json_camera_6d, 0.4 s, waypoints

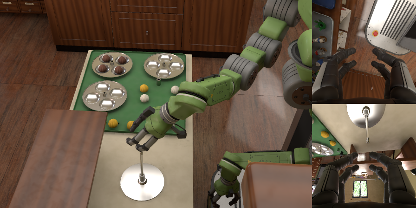R -60 101 1108, -61 47 64, -20 69 -70, 26, tips 18 -21 147, 18 21 146, -18 21 146, -18 -21 147. L 272 391 1492, 0 71 71, 97 -15 16, 39, tips 18 27 147, 18 -27 147, -18 -27 147, -18 27 147. Base. Camera 1889, 1 -71 -71
{"right": {"position": [-0.060, 0.101, 1.108], "rotation": [0.767, 0.552, 0.327, -0.199, 0.690, -0.696], "gripper": 0.026, "thumb": [0.018, -0.021, 0.147], "index": [0.018, 0.021, 0.146], "middle": [-0.018, 0.021, 0.146], "ring": [-0.018, -0.021, 0.147]}, "left": {"position": [0.272, 0.391, 1.492], "rotation": [-0.224, -0.690, 0.688, 0.975, -0.155, 0.161], "gripper": 0.039, "thumb": [0.018, 0.027, 0.147], "index": [0.018, -0.027, 0.147], "middle": [-0.018, -0.027, 0.147], "ring": [-0.018, 0.027, 0.147]}, "base": [0.000, 0.000, 0.000]}

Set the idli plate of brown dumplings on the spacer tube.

{"right": {"position": [-0.080, 0.034, 1.165], "rotation": [0.768, 0.551, 0.327, -0.200, 0.691, -0.695], "gripper": 0.026, "thumb": [0.019, -0.021, 0.147], "index": [0.018, 0.021, 0.146], "middle": [-0.018, 0.021, 0.146], "ring": [-0.018, -0.021, 0.147]}, "left": {"position": [0.272, 0.391, 1.493], "rotation": [-0.224, -0.689, 0.689, 0.975, -0.155, 0.161], "gripper": 0.039, "thumb": [0.018, 0.028, 0.147], "index": [0.018, -0.028, 0.147], "middle": [-0.018, -0.028, 0.147], "ring": [-0.018, 0.028, 0.147]}, "base": [0.001, 0.001, 0.000]}
